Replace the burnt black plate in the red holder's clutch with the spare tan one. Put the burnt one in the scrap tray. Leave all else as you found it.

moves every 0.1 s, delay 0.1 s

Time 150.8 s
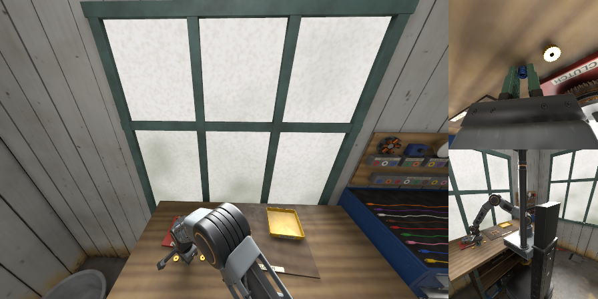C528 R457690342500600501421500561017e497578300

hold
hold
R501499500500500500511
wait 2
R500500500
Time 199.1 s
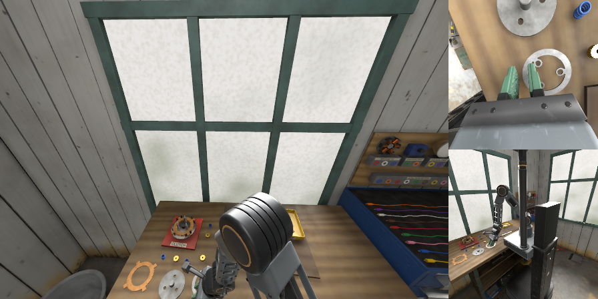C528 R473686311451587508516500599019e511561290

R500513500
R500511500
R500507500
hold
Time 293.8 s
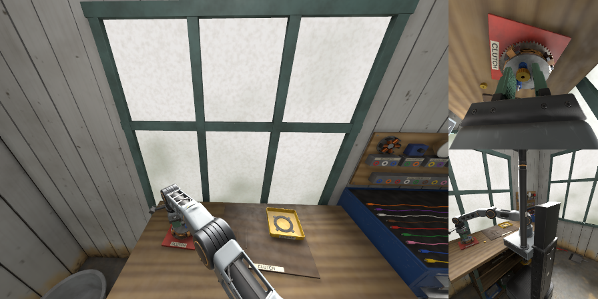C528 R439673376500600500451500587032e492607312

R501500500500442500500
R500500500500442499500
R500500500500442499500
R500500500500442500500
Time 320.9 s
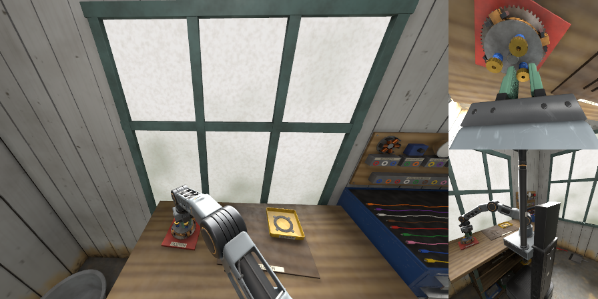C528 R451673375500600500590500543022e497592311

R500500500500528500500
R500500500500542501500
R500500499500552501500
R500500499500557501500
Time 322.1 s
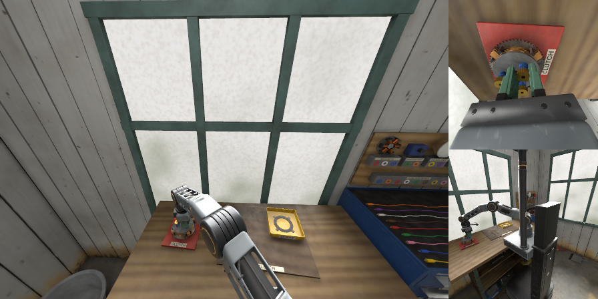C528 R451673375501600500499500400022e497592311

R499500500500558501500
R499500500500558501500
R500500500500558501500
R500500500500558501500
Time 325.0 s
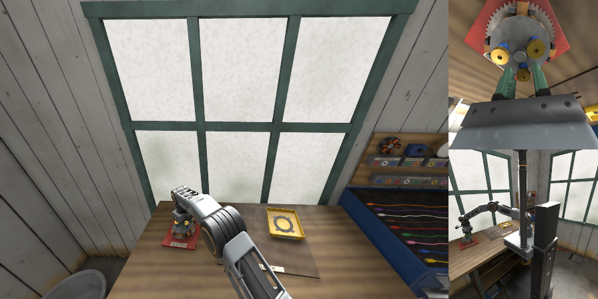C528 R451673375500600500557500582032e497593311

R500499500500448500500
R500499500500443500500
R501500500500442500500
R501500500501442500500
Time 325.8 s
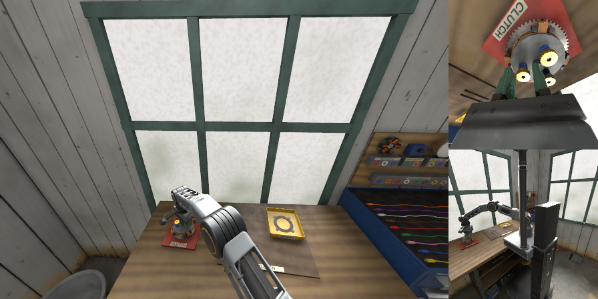C528 R451673375500600500417500556032e498592311

R500500500500443500500
R500500500500442499500
R500500500500442499500
R500500500500442500500
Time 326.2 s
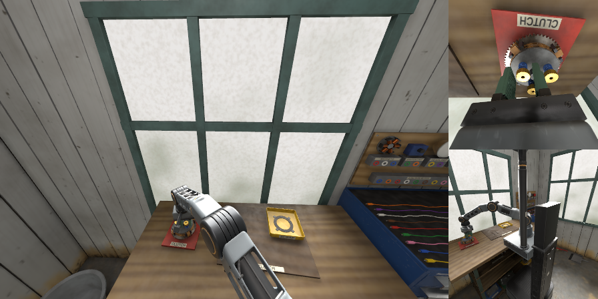C528 R451673375500600500403500476032e497593311

R500500500500442500500
R501500500500442500500
R500500500501442500500
R500499500501442500500
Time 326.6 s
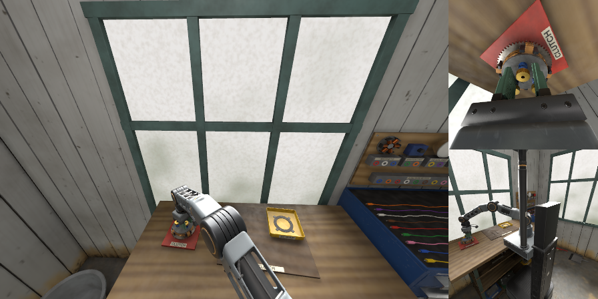C528 R451673375500600500452500412032e497593311

R500499500500442499500
R500500500500442499500
R500501500500442500500
R500500500500442500500
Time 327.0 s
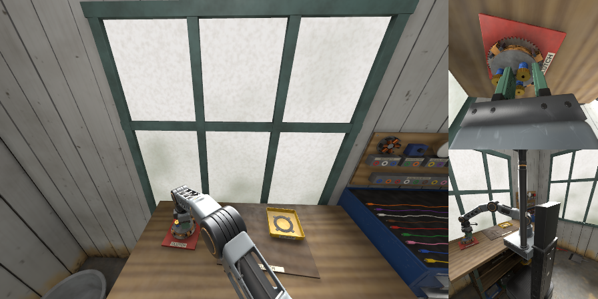C528 R451673375500600500534500406032e497593311

R501499500500443500500
R500500500501442500500
R500500500501442500500
R500500500500442499500
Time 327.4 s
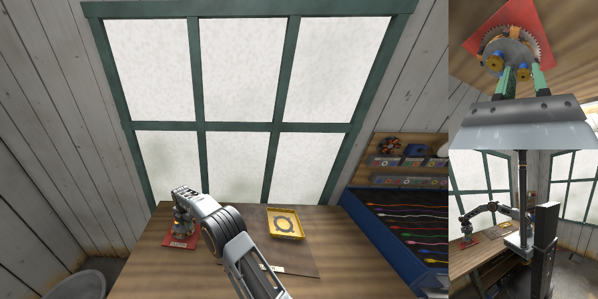C528 R451673375500600500596500471032e497592311

R500500500500444499500
R500500500500453500500
R500499499500465500500
R501499500500481500500
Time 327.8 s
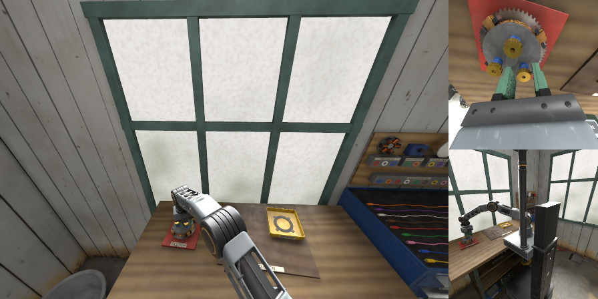C528 R451673375500600500593500538032e497592311

R500500500
hold
hold
R500500500500500500468
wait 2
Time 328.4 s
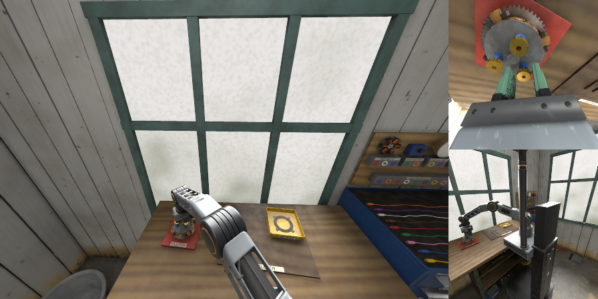C528 R451673375500600500590500543032e497592311

hold
hold
hold
R500500500500508500500
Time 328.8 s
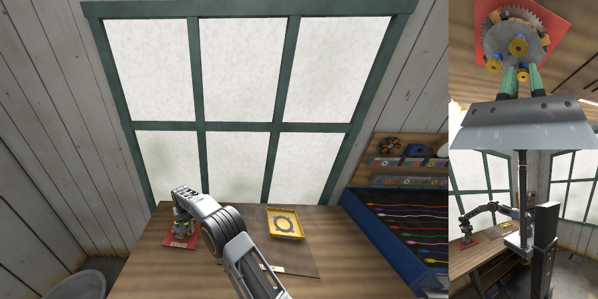C528 R451673375500600500590500543022e497592311

R500500500500521500500
R500500500500535500500
R500500500500547500500
R500500500500555501500
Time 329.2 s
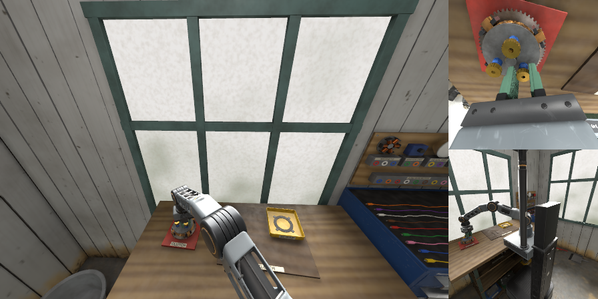C528 R451673375500600500599500517022e497592311

R500500500500558501500
R500500500500558501500
R500500500500558501500
R500500500500558501500
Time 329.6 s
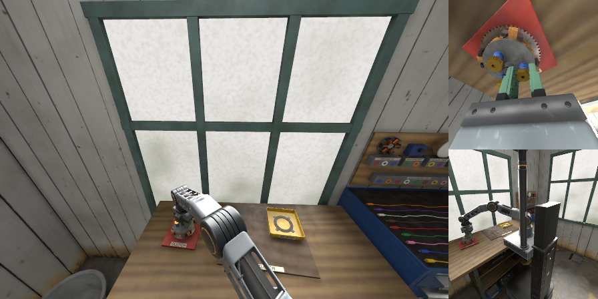C528 R451673375501600500574500432022e497593311

R500500500500558501500
R500500500500558501500
R500500500500558501500
R500500500500558501500
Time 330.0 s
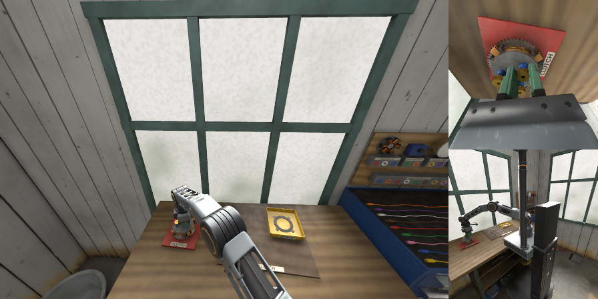C528 R451673375501600500509500400022e497593311

R500500500500558501500
R500500500500558500500
R500500500500558500500
R500500500500558501500
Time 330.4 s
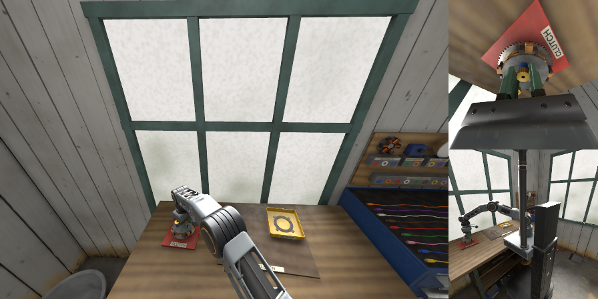C528 R451673375500600500432500426022e497593311

R500500500500558501500
R500500500500558501500
R500500500500558501500
R500500500500558501500
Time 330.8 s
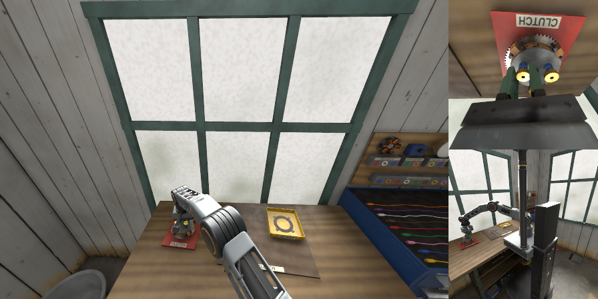C528 R451673375500600500400500501022e497593311

R500500500500558501500
R500500500500558501500
R500500500500558501500
R500500500500558501500
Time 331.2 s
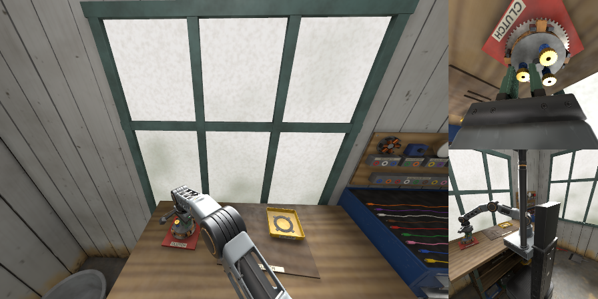C528 R451673375501600500433501575022e497593311

R500500500500558501500
R500500500501558501500
R500500500501558501500
R500500500500552501500
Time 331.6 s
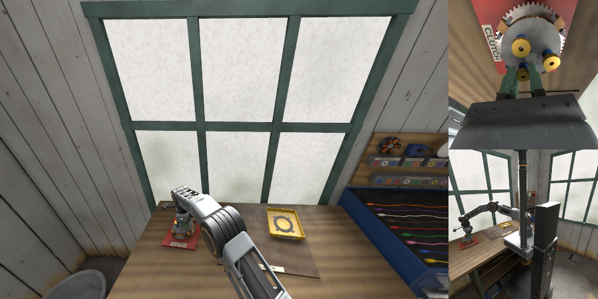C528 R451673375500600500511500599022e497593311

R500500500500541500500
R500500500500527500500
hold
R500500500500503500500
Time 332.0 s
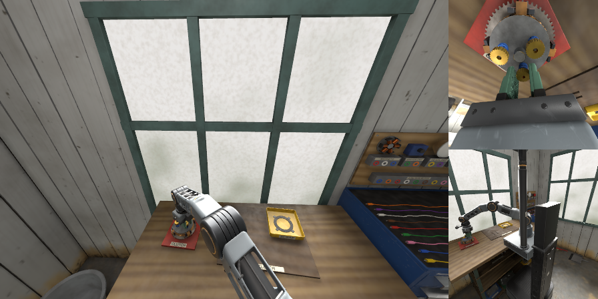C528 R451673375500600500565500576022e497593311

hold
hold
R500500500500500500510
hold
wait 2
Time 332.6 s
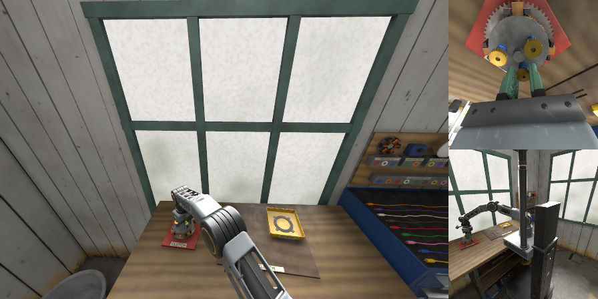C528 R451673375500600500567500574029e497593311

hold
hold
R500500500500494500500
R500500500500482500500
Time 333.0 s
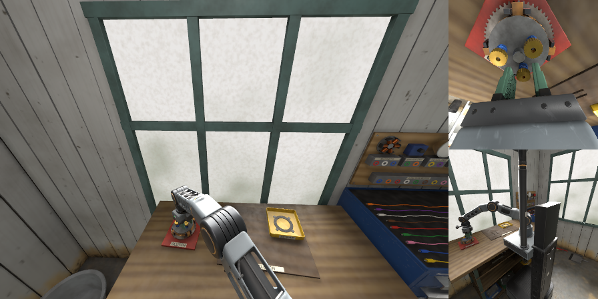C528 R451673375500600500567500574032e497593311

R500500500500468500500
R500500500500456500500
R500499500500450500500
R500499500500447500500
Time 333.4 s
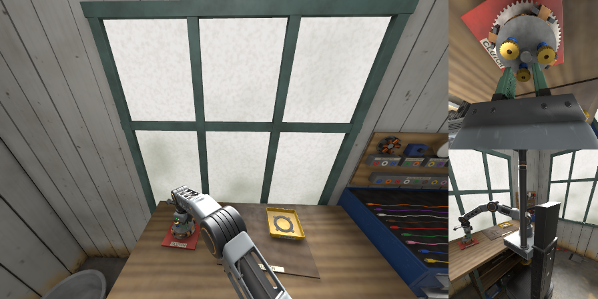C528 R451673375500600500523500597032e497593311

R500500500500447500500
R501500500501447500500
R501500500501447500500
R500500500500447499500
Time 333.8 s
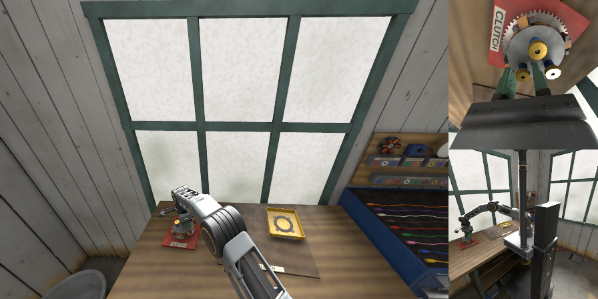C528 R451673375500600500441500581032e498592311

R500500500500453499500
R500500500500463500500
R500499499500477500500
R500500500500490500500
